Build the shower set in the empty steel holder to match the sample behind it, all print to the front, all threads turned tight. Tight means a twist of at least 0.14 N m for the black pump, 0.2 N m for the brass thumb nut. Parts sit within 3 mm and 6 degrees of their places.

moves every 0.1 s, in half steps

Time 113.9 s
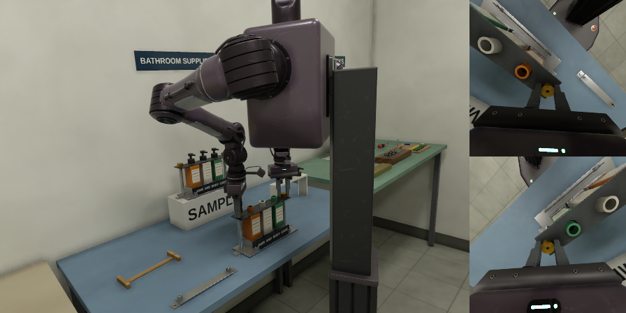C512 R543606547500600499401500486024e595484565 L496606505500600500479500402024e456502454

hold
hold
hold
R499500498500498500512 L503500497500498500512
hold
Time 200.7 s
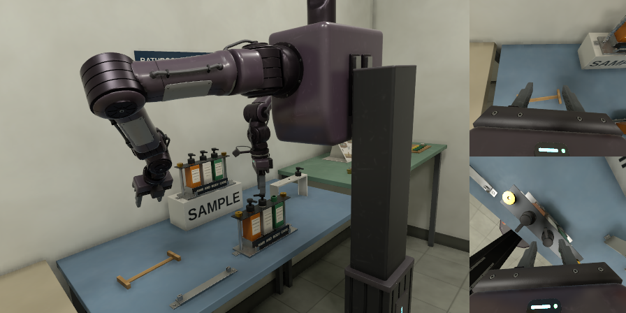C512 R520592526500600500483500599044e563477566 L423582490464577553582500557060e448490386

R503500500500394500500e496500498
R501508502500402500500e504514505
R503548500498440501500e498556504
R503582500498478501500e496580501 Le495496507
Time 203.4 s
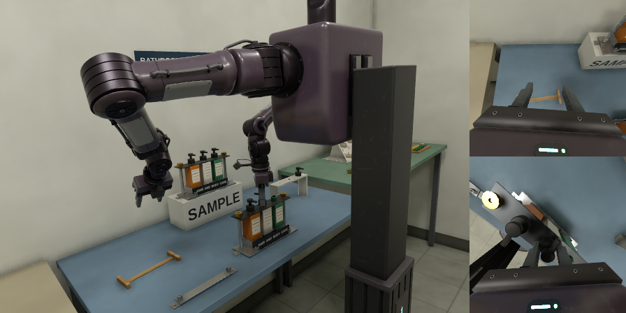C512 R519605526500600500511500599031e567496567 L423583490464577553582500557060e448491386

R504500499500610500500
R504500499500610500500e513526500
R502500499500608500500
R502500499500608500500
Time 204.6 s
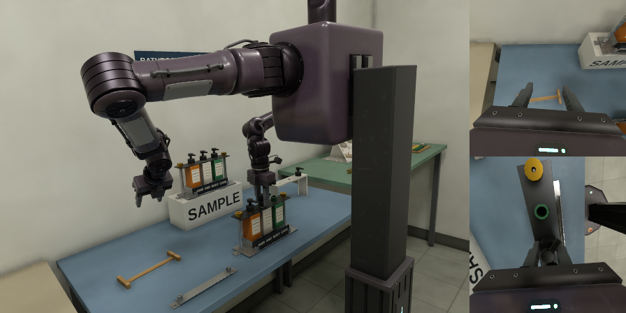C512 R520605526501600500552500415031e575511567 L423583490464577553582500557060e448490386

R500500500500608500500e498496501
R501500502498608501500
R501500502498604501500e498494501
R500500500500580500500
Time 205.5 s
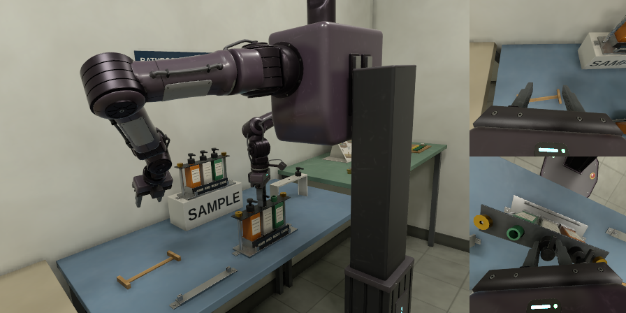C512 R519606526500600500463500407031e576511567 L423583490464577553582500557060e448490386

hold
R504498499
hold
hold
R506498498500502500513
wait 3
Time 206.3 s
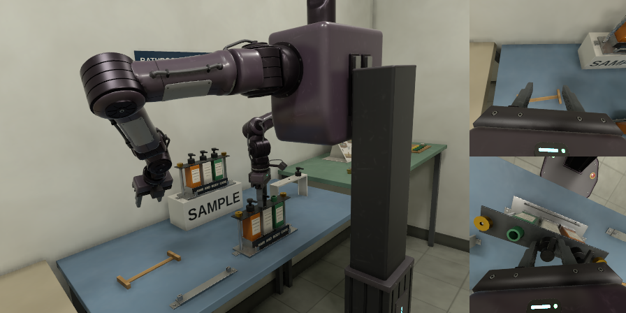C512 R520605526500600500463500407044e576511567 L423583490464577553582500557060e448490386

hold
R501500502
hold
hold
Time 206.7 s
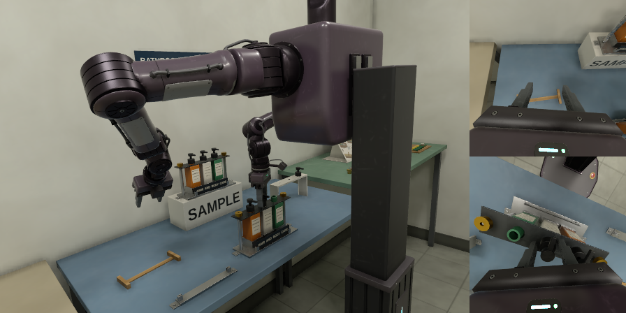C512 R520606526500600500462500407044e576511567 L423583490464577553582500557060e448490386

hold
hold
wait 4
R501470502e492474506
R503440503501498502506e489442515
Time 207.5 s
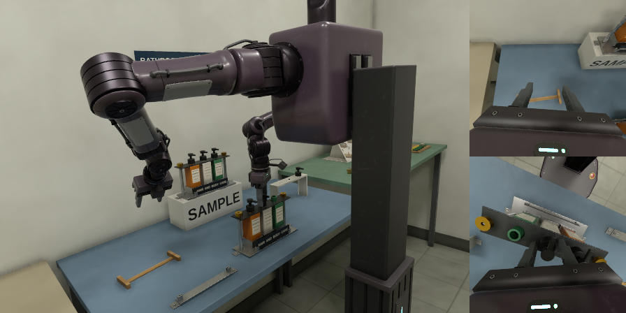C512 R519603526500600500462500407044e575509567 L423583490464577553582500557060e448490386

R509422511500488500500e498424520
R519420526500476500500
R535450557500450500500
R550486584499424498500
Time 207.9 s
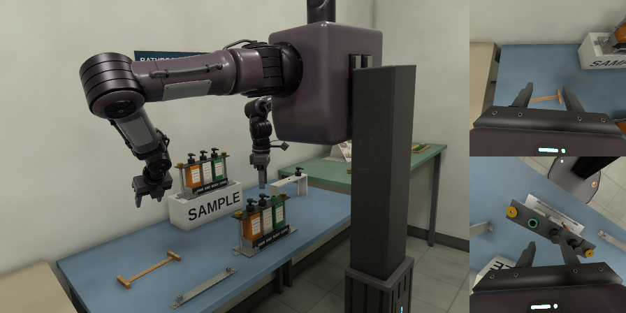C512 R523588533500600500483500401050e581496572 L423583490464577553582500557060e448490386

R557504598499412498500
R555504600500410500500e579470510
R556504597500410500500e575470505
R554502595500410500500e567476499
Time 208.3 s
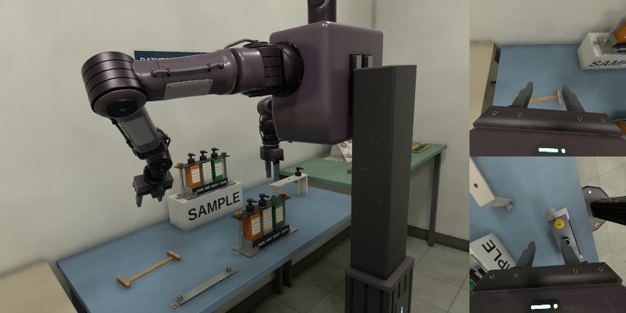C512 R535589555500600500548499412050e599490574 L423583490464577553582500557060e448491386

R554504595500408500500e561480495
R553504597501408502500
R556504597501410502500
R556502597500410500500
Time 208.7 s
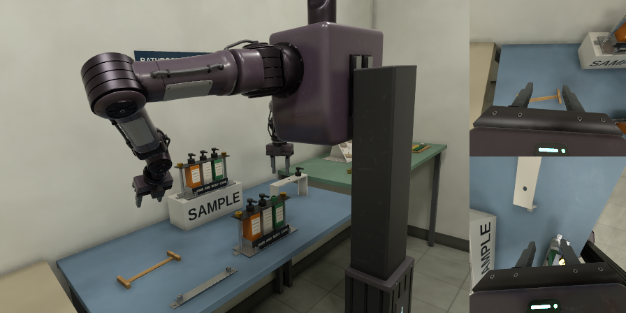C512 R545590573500600500589500454050e612486573 L423583490464577553582500557060e449491386

R556504597500410500500
R554504598501408502500e515488496
R553502597501408502500
R553502597503410500500e500502500
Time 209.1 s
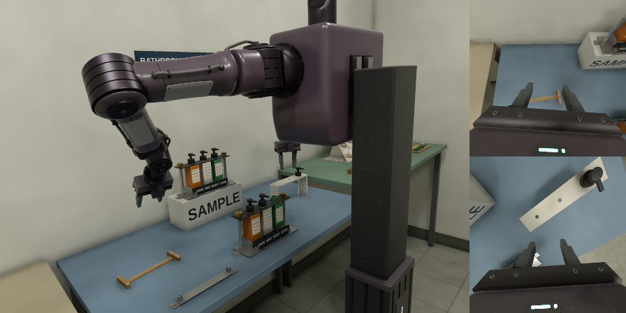C512 R558591598500600499596500529050e617484571 L423583490464577553582500557060e449491386

R554502595502410499500e495512504
R554504595500410500500e485514507
R552504592500412500500e471510509
R549502587501416502500e468514506
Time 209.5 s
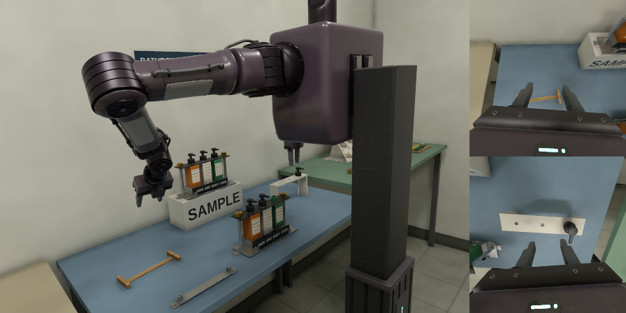C512 R569592617500600499564501577050e615486572 L423582490464577553582500557060e448490386

R538500570501432502500e467518507
R529500546502452499500e467514507
R514498522502474499500e476508502
hold
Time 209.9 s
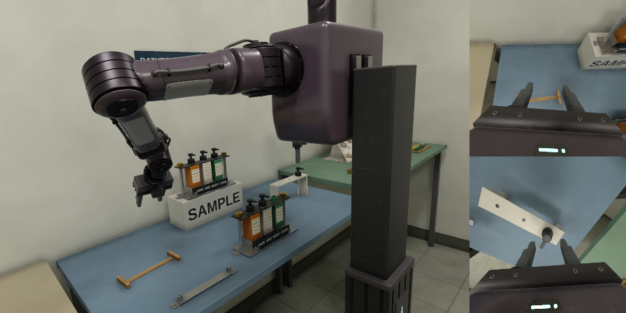C512 R576593631500600499523501597050e610489573 L423582490464577553582500557060e448490386

R500498497
hold
R500502497
R499522496
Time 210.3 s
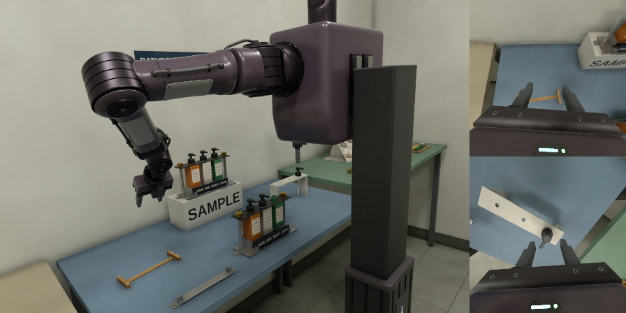C512 R576593631500600500523500597050e609489573 L423583490464577553582500557060e448490386

R499544496501500502500
R499558496
R499560496
R499552496
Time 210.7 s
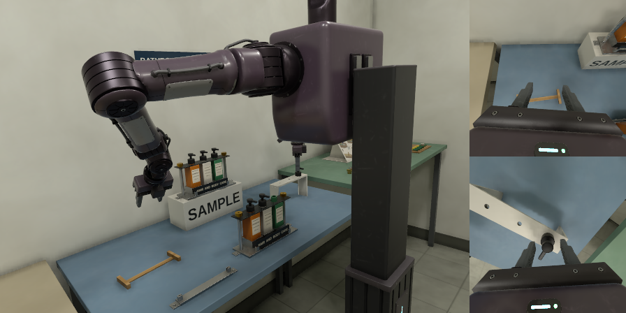C512 R576605630500600500522500597050e605495573 L423583490464577553582500557060e448490386

R500540497
R503520497
R502504496
hold
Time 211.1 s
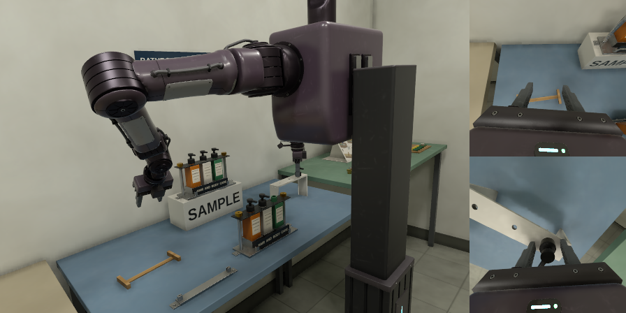C512 R576611630500600500522500597050e603499573 L423583490464577553582500557060e448490386

R503498497500500500476
hold
hold
R500498497
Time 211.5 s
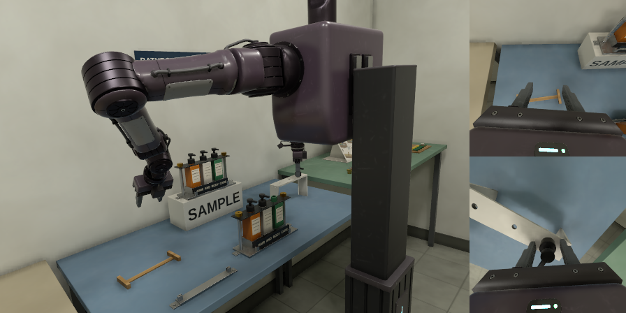C512 R576611630500600500522500597042e603499573 L423583490464577553582500557060e448490386

hold
hold
hold
R502496499500500500493
R502496499500500500504
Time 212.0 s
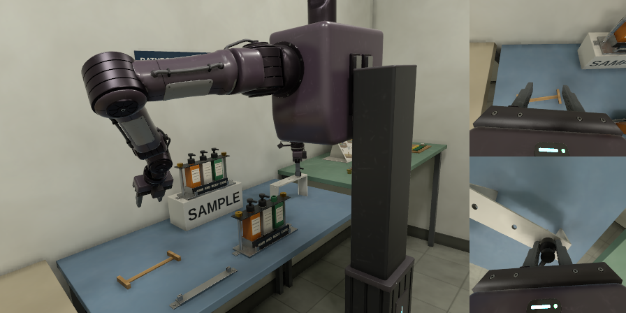C512 R576611631500600500522500597031e603499573 L423583490464577553582500557060e448490386

R502498496
hold
hold
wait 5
R499496496
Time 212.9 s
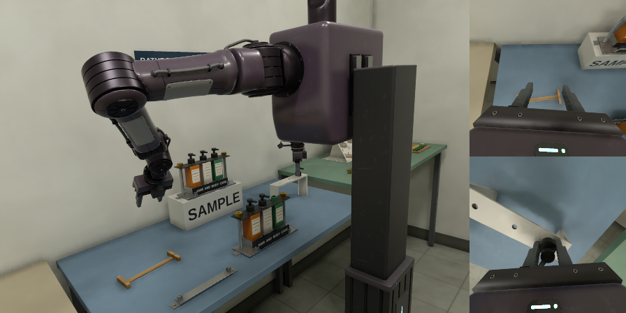C512 R576611630500600500522500597031e603499573 L423583490464577553582500557060e448490386

hold
hold
hold
R502470496
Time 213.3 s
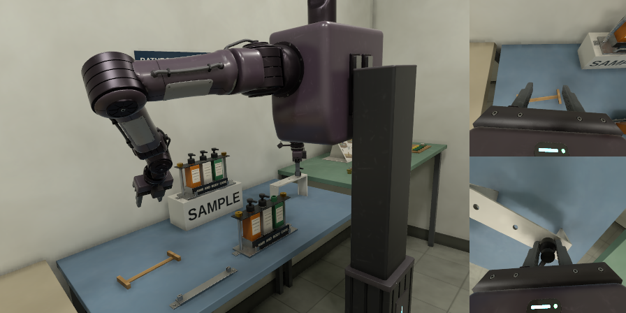C512 R575611630500600500522500597031e603499573 L423583490464577553582500557060e448490386

R502438496
R500410497
R502396496
R500388494
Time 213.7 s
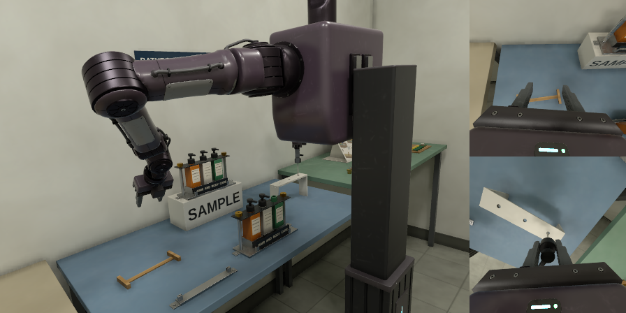C512 R575593630500600500523500597031e611489573 L423582490464577553582500557060e449490386

R496394485500500500500
R478428453503500500500
R462466417505500503500
R454486402509498508500
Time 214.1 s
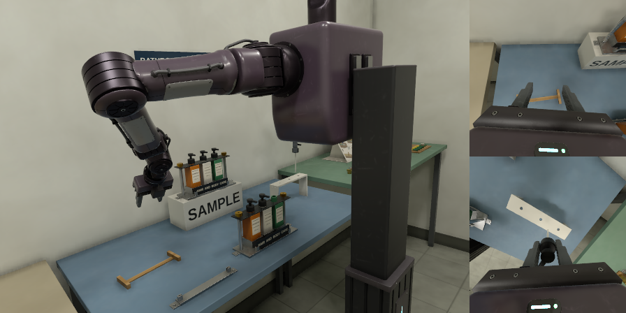C512 R571577621499600503522498597031e622482570 L423583490464577553582500557060e448490386

R452490399510498512500
R450490398512498514500e541502481
R450490401513498512500e530502485
R450490401511498509500e510500494
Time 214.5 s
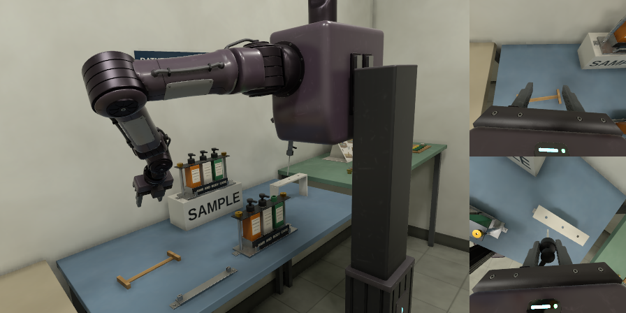C512 R559575597489598514522489597031e633483565 L423583490464577553582500557060e448490386

R452494399506498508500
R452492399503498503500
R455494397497498497500
R456496396492498494500
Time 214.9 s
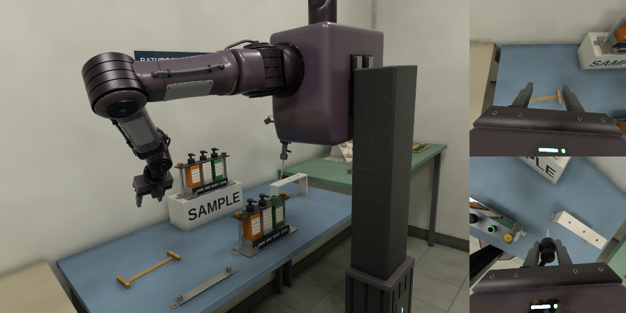C512 R549574577487598515521488597031e628482567 L423583490464577553582500557060e448491386

R459498396488498492500e417482528
R459498396487498488500
R459498396486500486500
R459500396485500489500
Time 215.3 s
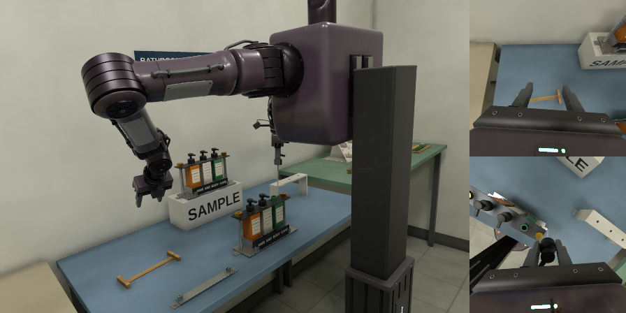C512 R538574552497600504519496598031e608479573 L423583490464577553582500557060e448491386

R461498404489498493500
R471498425493498495500e421488499
R480498446e438476495
R492500472e464484494
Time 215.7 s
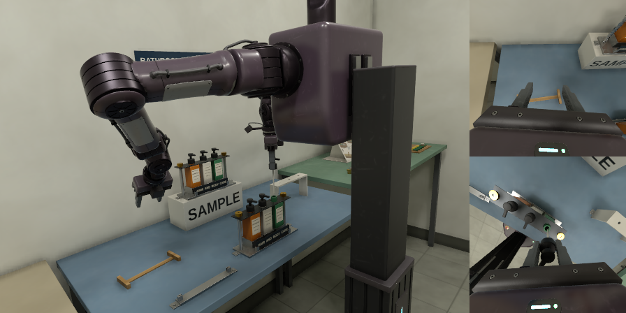C512 R532574537500600500518499598031e590477573 L423583490464577553582500557060e449491386

hold
hold
hold
hold
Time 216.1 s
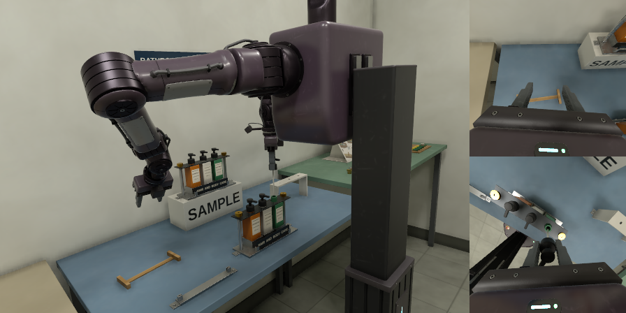C512 R532574537500600500518500598031e589476573 L423583490464577553582500557060e448490386

hold
R501498502
hold
hold
hold
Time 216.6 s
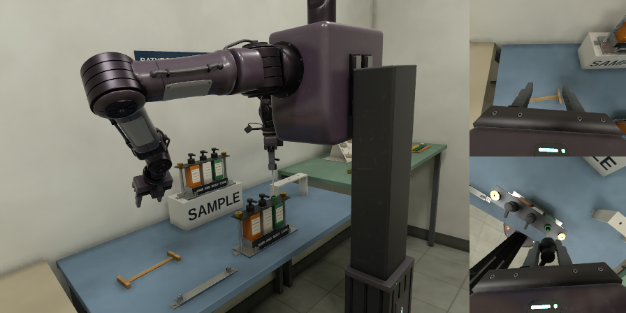C512 R532574537500600500518500598031e589476573 L423583490464577553582500557060e448490386

R504526502500498500500
R504556502500496500500
R503574500500496500500
R501580502501496502500
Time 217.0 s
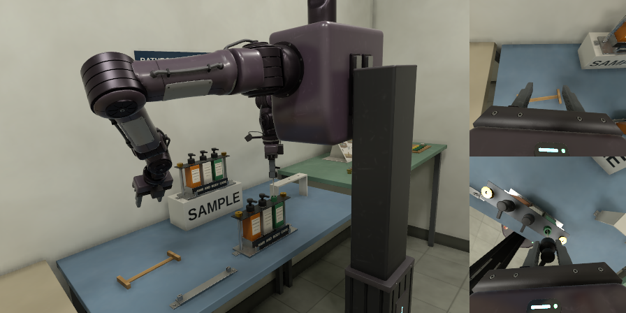C512 R532584537500600500516500599031e587482573 L423583490464577553582500557060e448490386

R503578500501496502500
R504568499498496501500
R506548500
R504530502
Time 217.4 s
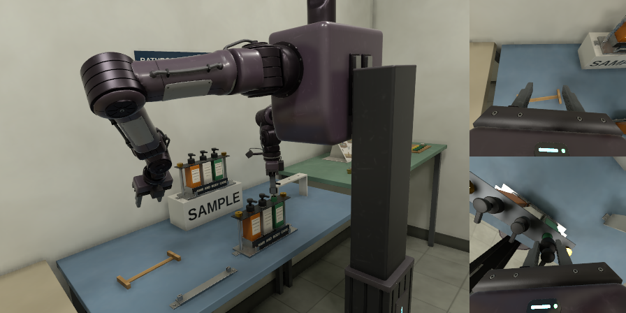C512 R532599538500600500513500599031e584490573 L423583490464577553582500557060e448490386

R503514500
hold
hold
R500502497
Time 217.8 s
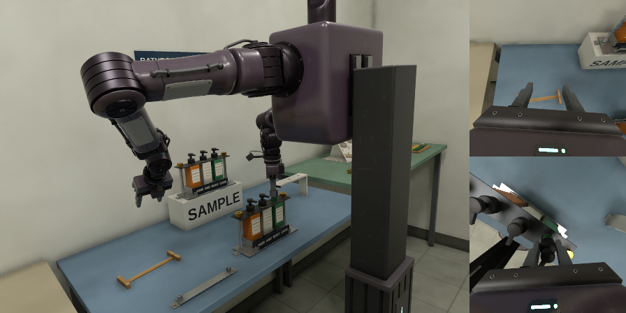C512 R532601538500600500513500599031e584491573 L423583490464577553582500557060e448490386

R500506497e489496499
R502508499e490500498
R503508500
hold
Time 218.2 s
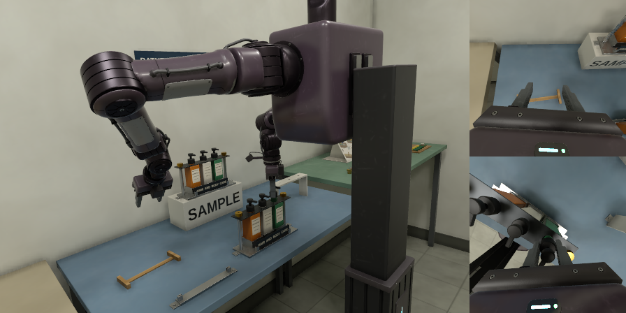C512 R531602537500600500513500599031e582491573 L423582490464577553582500557060e448490386

hold
hold
R504500499
R506496498
R507494499
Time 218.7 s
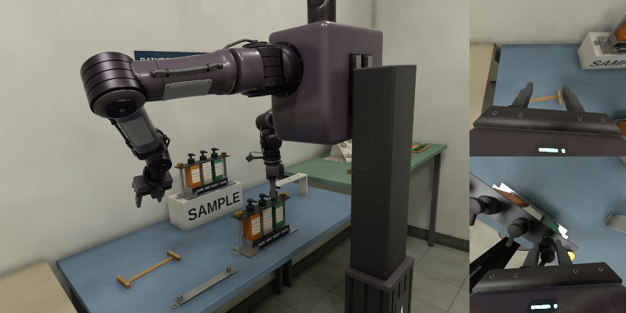C512 R532602537500600500513500599031e583491573 L423583490464577553582500557060e448490386

hold
R504500499
R502504499
R503508500
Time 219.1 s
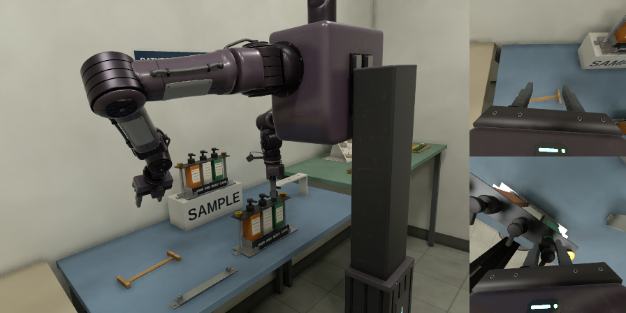C512 R532602537500600500513500599031e583491573 L423583490464577553582500557060e448490386

R503510500
hold
R503510500500500500500
hold
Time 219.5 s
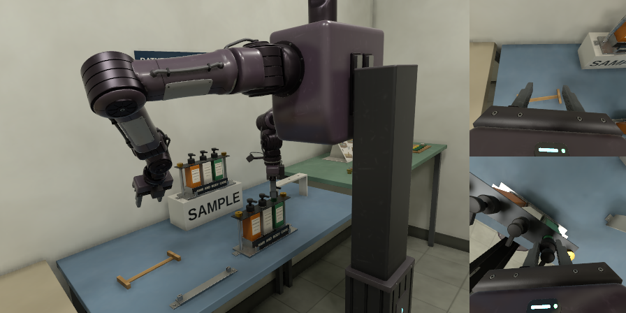C512 R532602537500600501513499599031e583492573 L423583490464577553582500557060e448490387

hold
R504506502
R504502502
hold
hold
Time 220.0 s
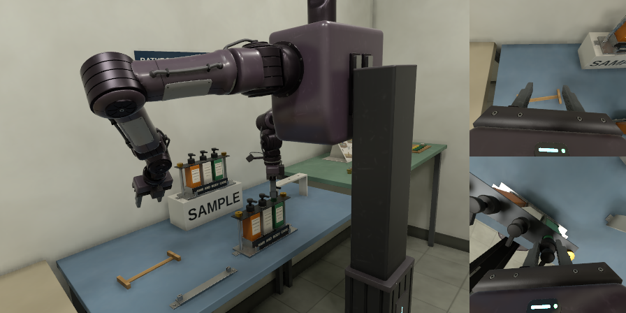C512 R532602537500600500513500599031e583492573 L423583490464577553582500557060e448490387

R504502502
R505502503
R505504503
R503504500
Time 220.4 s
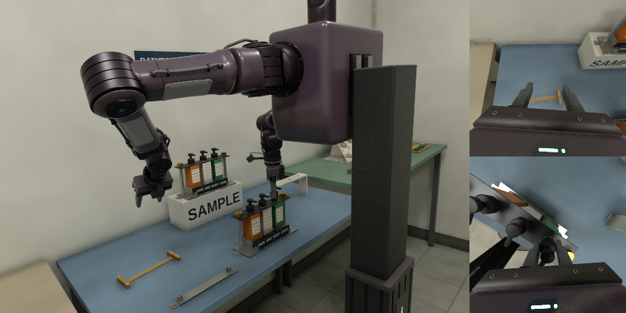C512 R532603537500600500513500599031e583492573 L423583490464577553582500557060e448490386

R503504500
hold
hold
R503500500
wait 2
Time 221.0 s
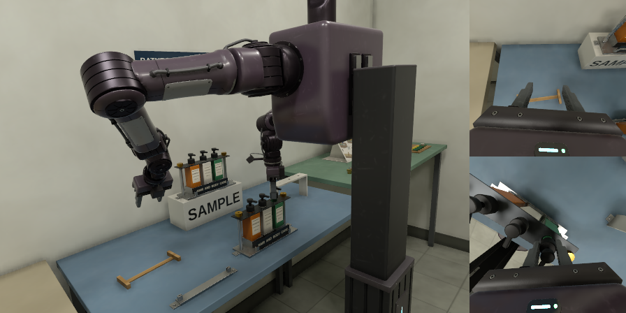C512 R532603538500600500513500599031e583492573 L423583490464577553582500557060e448490386

R502504499
R502508499
R503506500
R504504499
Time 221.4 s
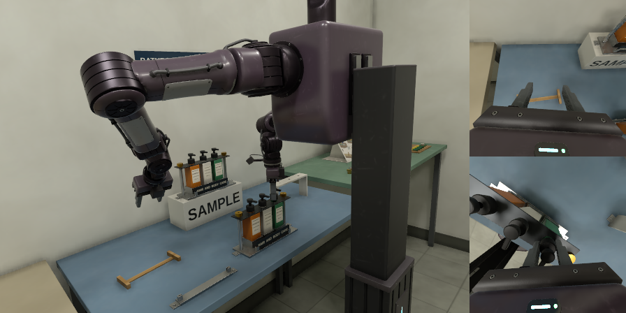C512 R532604537500600500513500599031e583493573 L423583490464577553582500557060e448490386

hold
hold
R504502499500546500500
R503502500500592500500
R503502500500608500500e510522499
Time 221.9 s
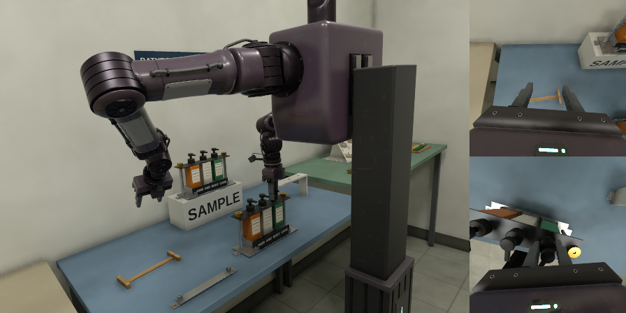C512 R532604538500600500554500584031e584496573 L423583490464577553582500557060e448490386

R504502499500610500500
R504502499500612500500
R504502499500610500500
R503502497500610500500
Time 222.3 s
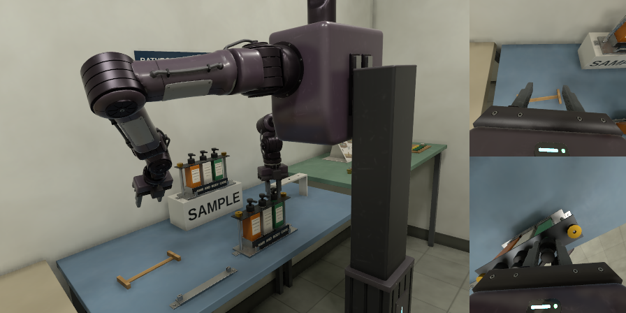C512 R532605538500600500598500518031e588500572 L423583490464577553582500557060e448490386

R503502497500612500500e505520496
R503502497500612500500
R503502497500610500500
R503502497498610501500
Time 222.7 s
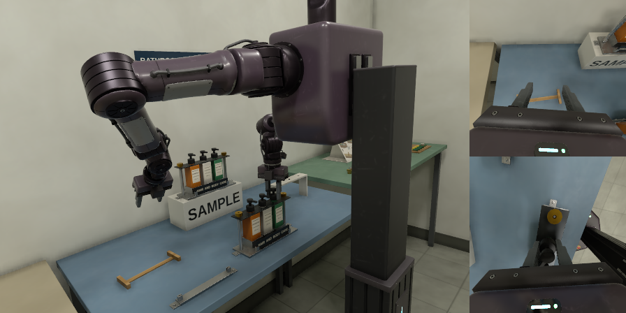C512 R532605538500600501585501448031e590505572 L423583490464577553582500557060e448490386

R502502499498610501500e506518495
R502502499498612501500
R503502500500612500500
R503502500500612500500
